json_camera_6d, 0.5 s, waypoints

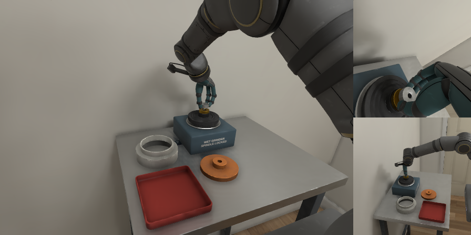R 96 -46 685, -2 92 40, 71 -27 65, 23, tips 14 21 104, 17 56 105, 3 57 104. Base. Camera 374, 2 -91 -41
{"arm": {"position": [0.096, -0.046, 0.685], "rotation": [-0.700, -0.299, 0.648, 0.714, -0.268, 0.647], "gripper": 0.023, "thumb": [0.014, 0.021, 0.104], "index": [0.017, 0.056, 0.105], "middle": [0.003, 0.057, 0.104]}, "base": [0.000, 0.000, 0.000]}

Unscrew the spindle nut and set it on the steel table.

{"arm": {"position": [0.097, -0.044, 0.684], "rotation": [-0.930, 0.135, -0.341, -0.366, -0.381, 0.849], "gripper": 0.007, "thumb": [0.014, 0.038, 0.099], "index": [0.017, 0.049, 0.103], "middle": [0.004, 0.052, 0.104]}, "base": [0.000, 0.000, 0.000]}
